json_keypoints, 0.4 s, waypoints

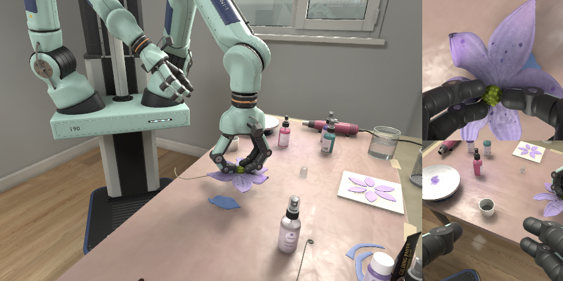R 358 199 962, 29 63 -72, 91 -42 0, 79, tips 0 -52 176, 15 50 178, -15 50 178. L 657 272 819, 0 0 -100, 6 -100 0, 15, tips 0 21 158, 15 -17 160, -15 -17 160. Camera 1217 9 1180, -87 28 -41, 31 95 1
{"right": {"points": [322.2, 123.6, 1048.6, 312.5, 220.3, 962.4, 402.6, 178.3, 962.5], "thumb": [0.0, -51.7, 176.2], "index": [15.2, 50.4, 177.9], "middle": [-15.2, 50.0, 177.9]}, "left": {"points": [656.6, 272.1, 938.6, 658.1, 254.0, 818.7, 655.9, 289.3, 818.5], "thumb": [0.0, 20.9, 158.1], "index": [15.2, -17.4, 160.2], "middle": [-15.2, -16.6, 160.3]}}

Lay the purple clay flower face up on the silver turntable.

{"right": {"points": [322.2, 124.3, 1048.1, 312.2, 221.0, 961.9, 402.9, 178.9, 962.0], "thumb": [0.0, -52.0, 176.2], "index": [15.2, 50.7, 177.9], "middle": [-15.2, 50.9, 178.0]}, "left": {"points": [606.5, 304.3, 1009.0, 607.0, 293.4, 889.0, 605.9, 314.2, 888.9], "thumb": [0.0, 14.2, 155.1], "index": [15.2, -11.3, 157.2], "middle": [-15.2, -10.5, 157.3]}}
